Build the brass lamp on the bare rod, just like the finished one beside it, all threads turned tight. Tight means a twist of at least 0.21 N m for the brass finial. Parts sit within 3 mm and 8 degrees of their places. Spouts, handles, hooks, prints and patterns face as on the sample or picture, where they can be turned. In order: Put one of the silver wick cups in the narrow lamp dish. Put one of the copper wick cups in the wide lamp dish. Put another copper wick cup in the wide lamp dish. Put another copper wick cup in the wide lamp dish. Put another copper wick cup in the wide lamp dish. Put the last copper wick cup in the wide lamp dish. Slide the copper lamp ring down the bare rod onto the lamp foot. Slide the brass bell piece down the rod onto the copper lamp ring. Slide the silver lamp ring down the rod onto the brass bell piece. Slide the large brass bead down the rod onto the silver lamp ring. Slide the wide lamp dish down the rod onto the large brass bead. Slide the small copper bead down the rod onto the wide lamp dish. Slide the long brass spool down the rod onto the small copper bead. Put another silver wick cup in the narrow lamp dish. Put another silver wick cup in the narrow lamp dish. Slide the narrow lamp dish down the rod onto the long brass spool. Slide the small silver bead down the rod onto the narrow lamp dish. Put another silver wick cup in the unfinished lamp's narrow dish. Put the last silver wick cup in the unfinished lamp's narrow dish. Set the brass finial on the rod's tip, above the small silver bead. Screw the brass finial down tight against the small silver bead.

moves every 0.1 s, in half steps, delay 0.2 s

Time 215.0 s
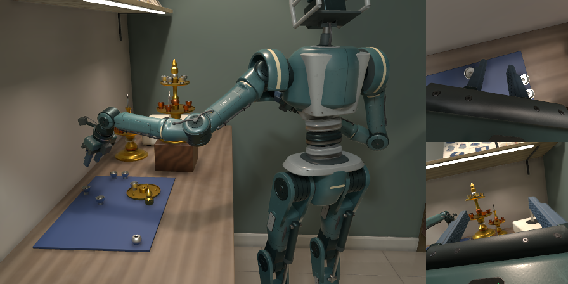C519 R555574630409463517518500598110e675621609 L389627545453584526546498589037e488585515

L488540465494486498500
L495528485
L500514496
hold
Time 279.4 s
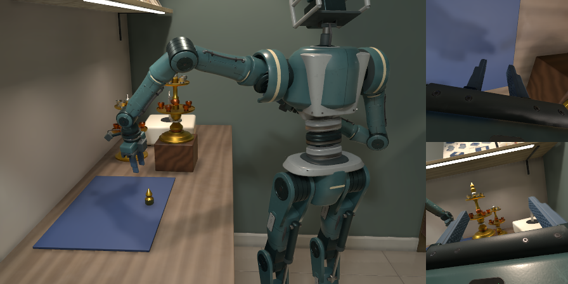C519 R555574630409463517519500598110e675621608 L432634554507597524527474593038e477527521

L504492469490490503500e498470532
L502494473490490503500e497474533
L502494475488490502500e497476533
L501494477488492502500e495482533
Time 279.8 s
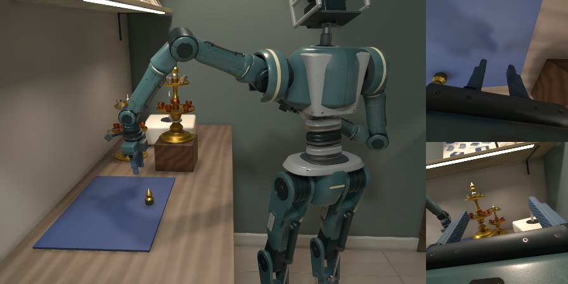C519 R555574630409463517519500598110e675621608 L433632547505598518519482596038e477520527

L502496479490492503500e496484531
L503496482491494501500e496486531
L502496484491494501500e497490529
L502498486491496501500e498492527
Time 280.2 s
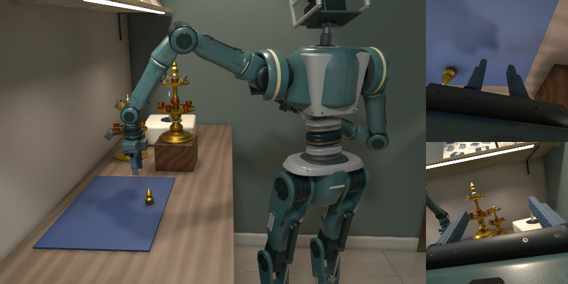C519 R555574630409463517519500598110e675621608 L434631542502599510513490599038e476516534

L501500487493496501500e497494524
L500498489495496502500e498494521
L501500492495498502500
L502500494496498500500
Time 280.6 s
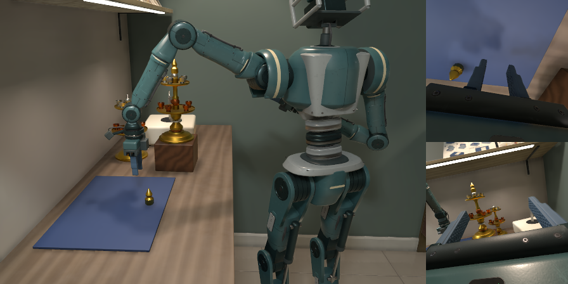C519 R555574630409463517518500598110e675621608 L434631539501600504509496599038e476514540

L502500496496498500500
hold
hold
L504494491
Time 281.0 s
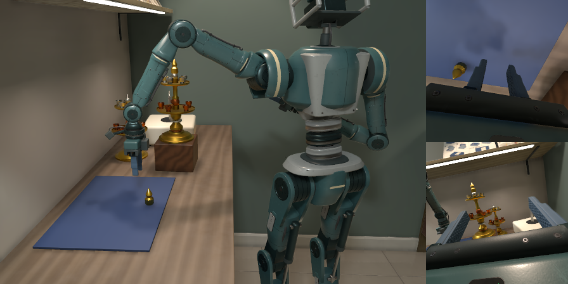C519 R555574630409463517518500598110e675621608 L434631537500600500507500600038e476513543

L511490479500498500500
L523490460500496500500
L534494443500494500500
L545506427500492500500
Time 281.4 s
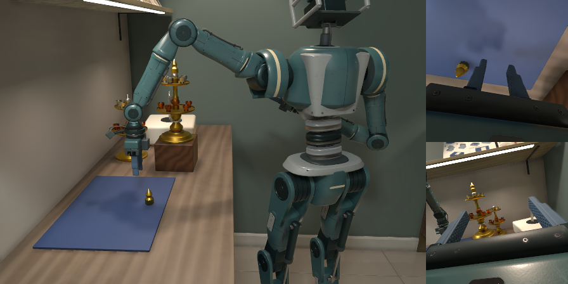C519 R555574630409463517518500598110e675621608 L435630535500600500507500600038e476512542

L548520420500490500500
L540538434500492500500
L526548457500496500500
L513544479
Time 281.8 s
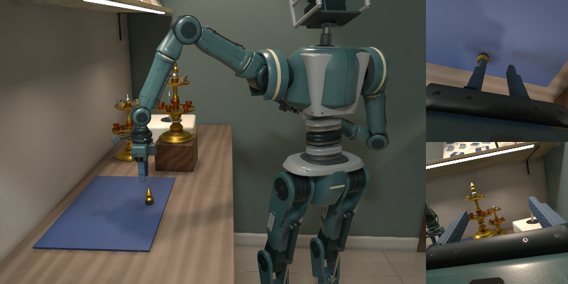C519 R555574630409463517518500598110e675621608 L444631520500600500501500600038e479511533

L503530493
L500514500
hold
L500500500
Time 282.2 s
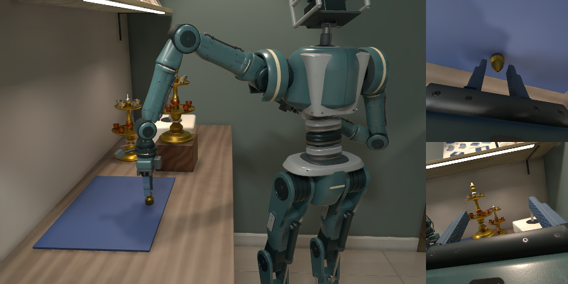C519 R555574630409463517518500598110e675621609 L448639515500600500499500600038e478517528

hold
L500502500
L499510502
L499518502501498498500
L501528503
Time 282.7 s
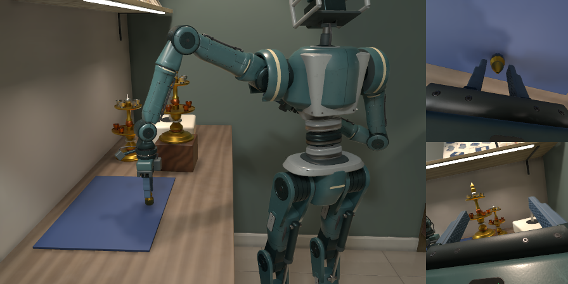C519 R555574630409463517518500598110e675621608 L448640515500600500499500600038e478518529

L502532501
L500528500
L500520500
L500512500
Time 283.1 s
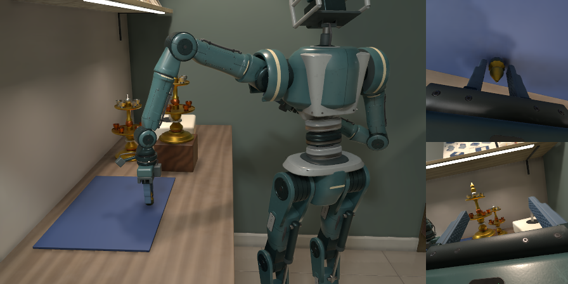C519 R555574630409463517518500598110e675621608 L448646515501600500498500600038e476522528

hold
hold
L500500500500500500478
hold
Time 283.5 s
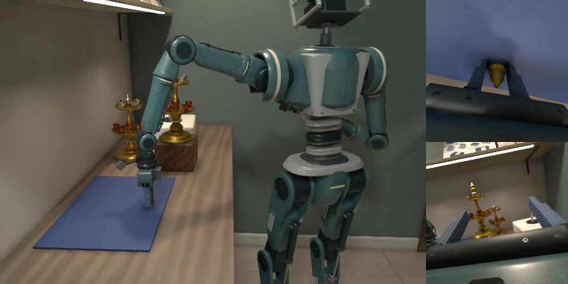C519 R555574630409463517518500598110e675621608 L448648515501600500498500600038e475525528

hold
hold
hold
hold
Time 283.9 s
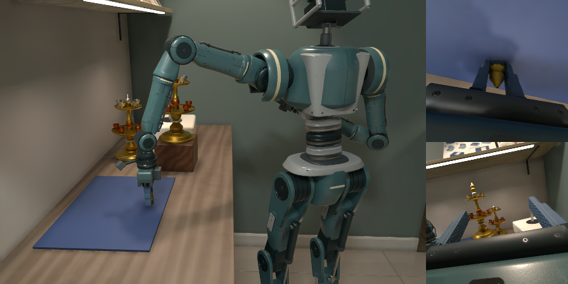C519 R555574630409463517518500598110e675621608 L448648515501600500498500600027e475525528

L500490500
L500476500
L497454501
L492436503
L478424506
L468416511500500500500
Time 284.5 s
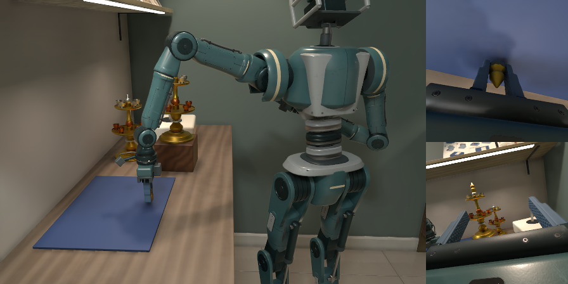C519 R555574630409463517518500598110e675621608 L447643515500600500498500600027e476520528

L455410516e516450535
L449408518
L445410519
L442410520500498500500
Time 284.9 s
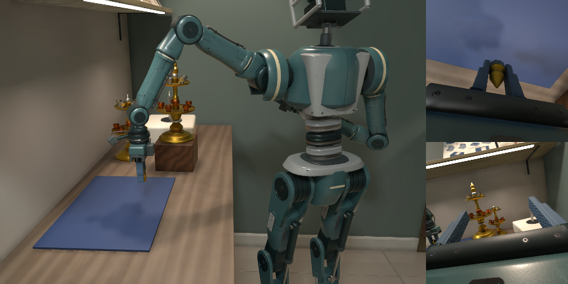C519 R555574630409463517519500598110e675621608 L441626517500600500498500600027e480509534

L440412521
L439414523
L437416522
L435418521
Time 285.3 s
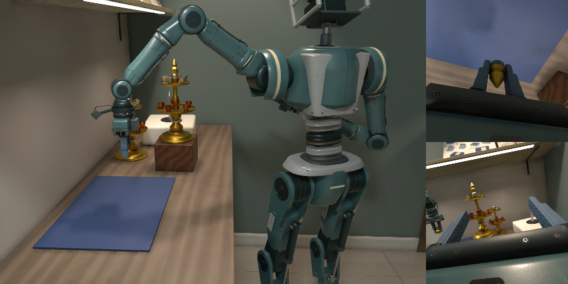C519 R555574630409463517519500598110e675621608 L428606522500600500497500600027e483503540

L433420522
L432424524
L437432522500498500500
L446444517
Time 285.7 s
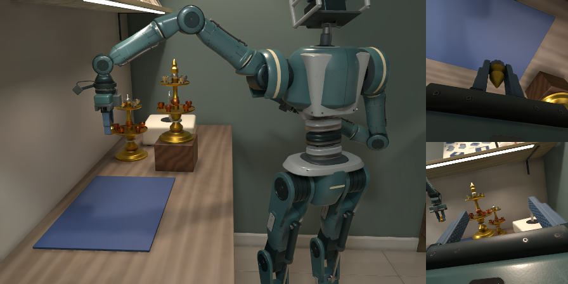C519 R555574630409463517518500598110e675621608 L414588526501600500498500600027e481504543

L462460513
L477476508
L490488504
hold
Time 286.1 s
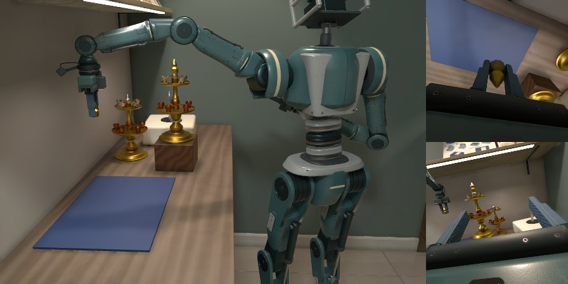C519 R555574630409463517518500598110e675621608 L403576530501600500497500600027e476511544

hold
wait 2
B502499500
B509496500
L500498500 B519493500
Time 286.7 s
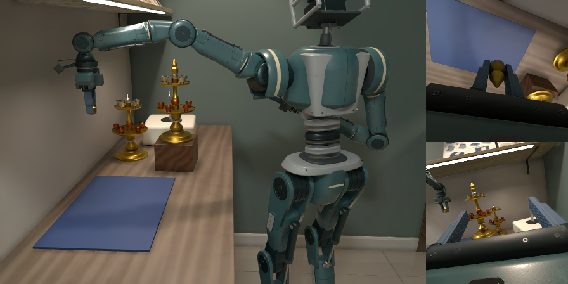C519 R555574630409463517518500598110e675621608 L402575531501600500497500600027e475513544

B529488500
B538484500
B546481500
B552479500
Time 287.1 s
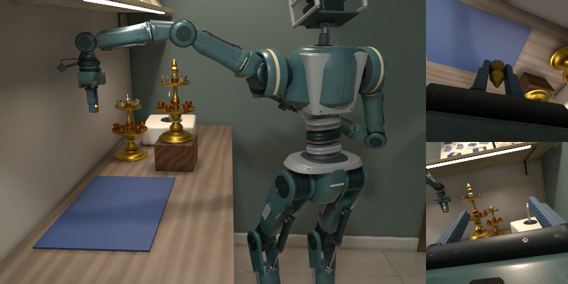C519 R556574638409463517519500598110e675621616 L402575538501600500497500600027e476513552

B557477500
B560476500
B562475500
B563474500
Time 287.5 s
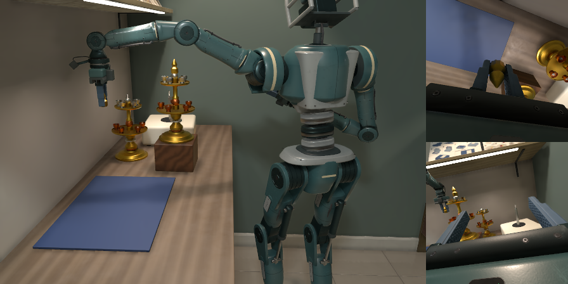C519 R557574665409463517519500598110e677621647 L403575566501600500497500600027e477513582

B562475500
B558476500
B553478500
B547481500
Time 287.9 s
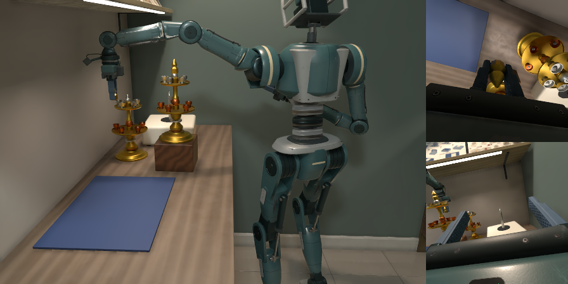C519 R558574691409463517518500598110e678621669 L405575591501600500497500600027e478513605

B540484501
B531487500
B522491500
B512495500
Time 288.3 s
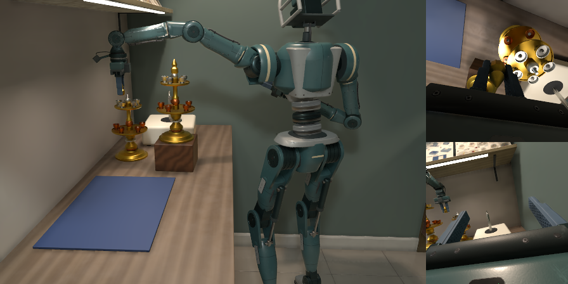C519 R559574716409463517518500598110e679621695 L406575616501600500496500600027e479513630

hold
hold
hold
hold
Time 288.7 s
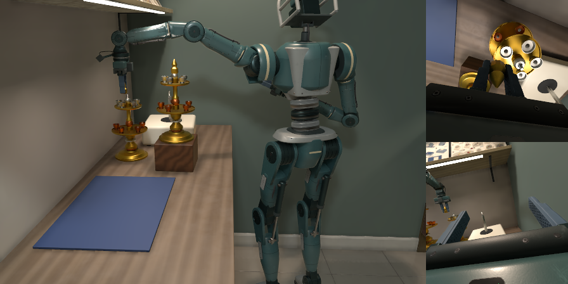C519 R560574721409463517518500598110e679621699 L406575621501600500496500600027e480513634

hold
hold
hold
L500500506
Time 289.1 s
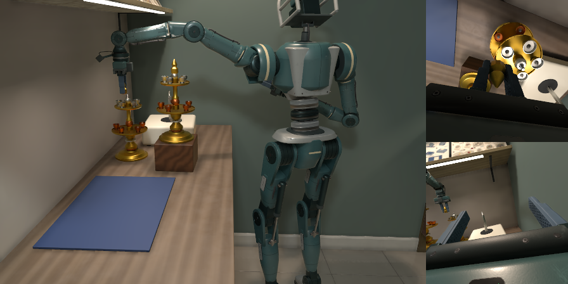C519 R560574720409463517518500598110e679621698 L406575620501600500496500600027e480513634

L500500517
L502498531
L502498542
L502498548
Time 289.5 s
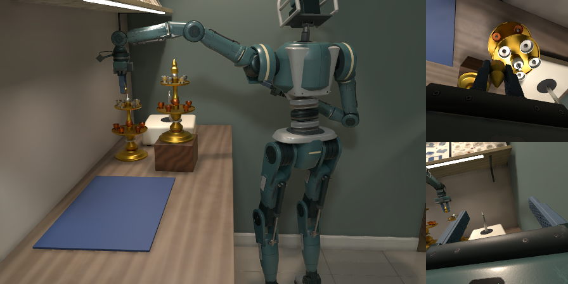C519 R560574720409463517518500598110e679621698 L406575623501600500497500600027e480513634

L501500546
L501498535
L500498522
L500502511
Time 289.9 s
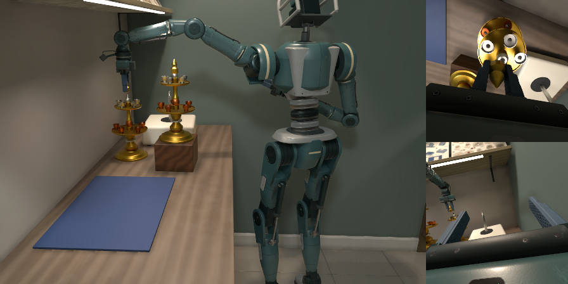C519 R560574720409463517518500598110e679621698 L407575632501600500497500600027e480510639

L501508503
L500512500
L501514498
L501518498
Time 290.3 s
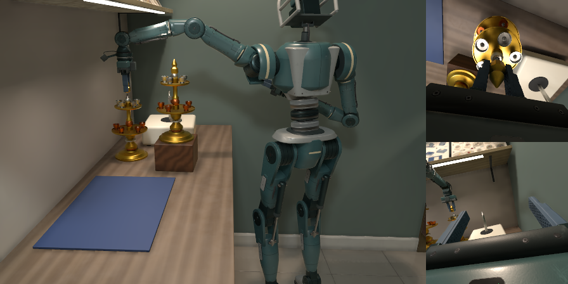C519 R560574720409463517518500598110e679621698 L407576634501600500497500600027e480510641

L500518500
L500512500
hold
hold
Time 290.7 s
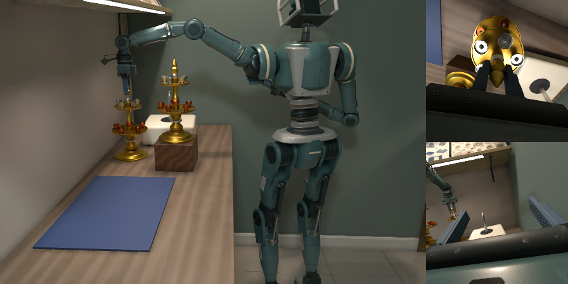C519 R560574720409463517518500598110e679621698 L407580634501600500496500600027e480511640

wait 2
L500502500
L500506500
L500508500
L500506500500506500500
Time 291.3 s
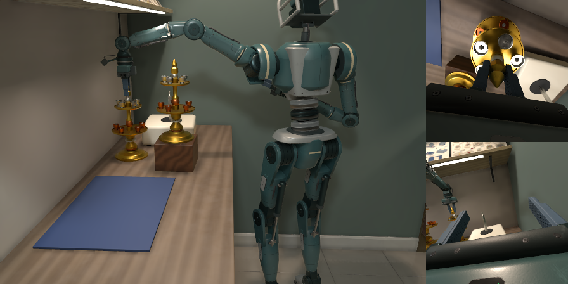C519 R560574720409463517518500598110e679621698 L407580634501600500497500600027e480511640

L500504500500542500500
L500504500500582500500
L500504500500602500500e502500484
L500504500500604500500
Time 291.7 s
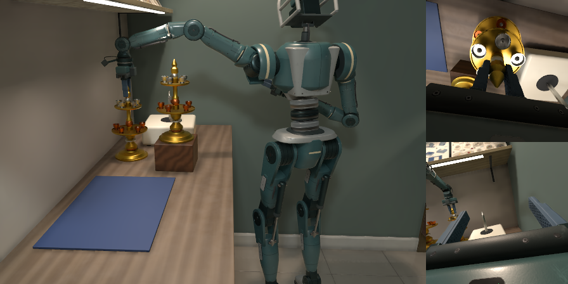C519 R560574720409463517518500598110e679621698 L407581634501600500517500598027e480511639

L500504500500604500500
L502504501500604500500
L502504501500604500500
L502504501501606498500
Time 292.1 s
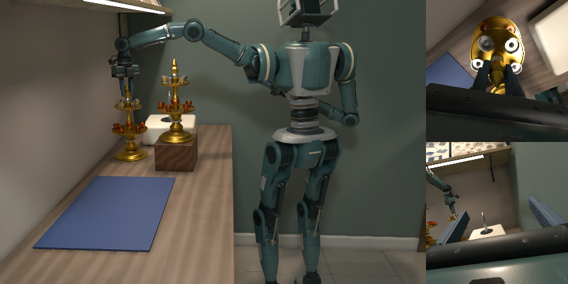C519 R560574720409463517518500598110e679621698 L407581635500600500581500559027e480512635

L502504501501606498500e500508483
L502504501500604500500
L502504501501604498500
L502504501501604498500
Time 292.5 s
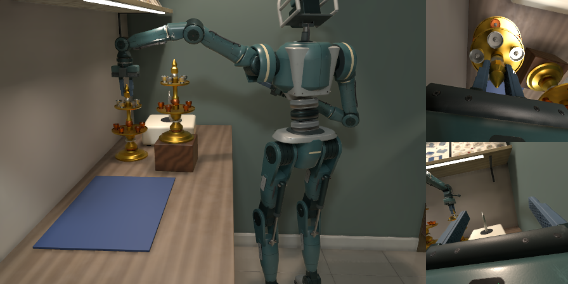C519 R560574720409463517518500598110e679621698 L407581635500600499597500475027e481513630

L502504501501604498500
L502504501501604498500
L502504501501604498500e501510487
L502504501501598498500
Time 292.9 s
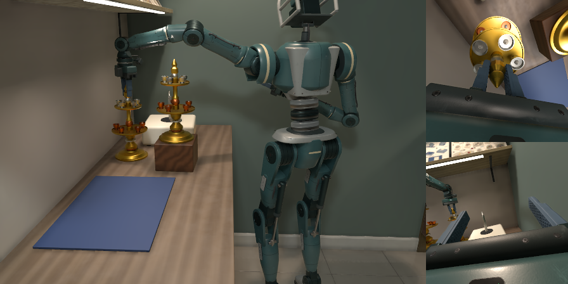C519 R560574720409463517518500598110e679621698 L407581634500600500560500420027e480515626

L502504501501562498500
hold
L502504501501504498500
hold
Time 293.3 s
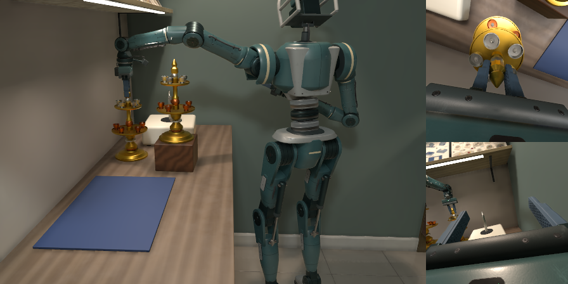C519 R560574720409463517518500598110e679621698 L407581634500600500508500400027e481516624

hold
L502504501501498498510
hold
hold
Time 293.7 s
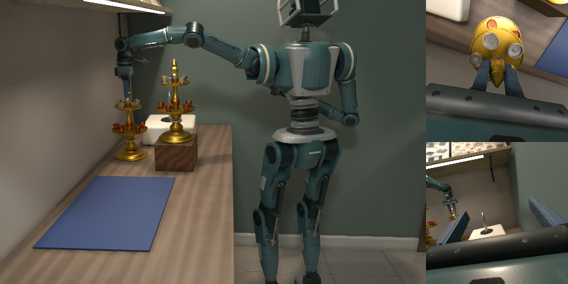C519 R560574720409463517518500598110e679621698 L407581634500600500508500400031e480517624

L500500500500500500500
L500500500500492500500
L498500499500454500500
L498500499500412500500
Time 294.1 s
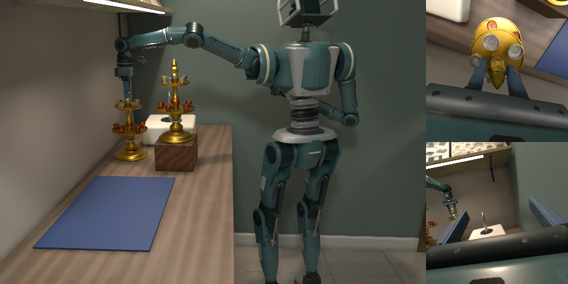C519 R560574720409463517518500598110e679621698 L407582635501600500508500400037e480517624

L500500500500394500500
L500498500500390500500e502486522
L500498500500390500500
L500500500498390499500
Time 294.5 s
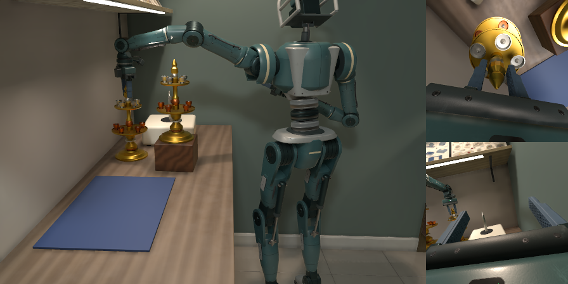C519 R560574720409463517518500598110e679621698 L407582634501600500565500424037e480516625

L500500500500388500500
L498500499500388500500
L500500500500390500500
L500500500498390499500e500490526
